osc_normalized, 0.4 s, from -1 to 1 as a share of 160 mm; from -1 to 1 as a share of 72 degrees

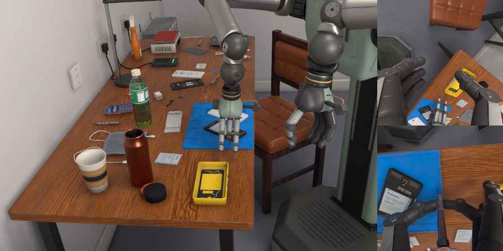R 492 -59 52, 5 -4 -100, 54 84 0, 5, tips 0 -13 129, 23 81 144, 0 10 131, -23 81 144. L 472 292 216, 18 0 -98, 98 -1 18, 52, tips 0 36 145, 23 -34 146, 0 -34 146, -23 -34 146. Base. Camera 1056 971 770, -33 -80 -49, -90 42 -8

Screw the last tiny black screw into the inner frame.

[0.005, 0.010, 0.001, -0.001, 0.001, -0.001, 1.00, 0.000, 0.000, 0.000, 0.000, 0.000, 0.000, 0.000, 0.000, 0.000, 0.000, 0.000, 0.000, 0.000, 0.000, 0.000, 0.000, 0.000, 0.000, 0.17, 0.000, 0.000, 0.000, 0.000, 0.000, 0.000, 0.000, 0.000, 0.000, 0.000, 0.000, 0.000, 0.000, 0.000, 0.000]
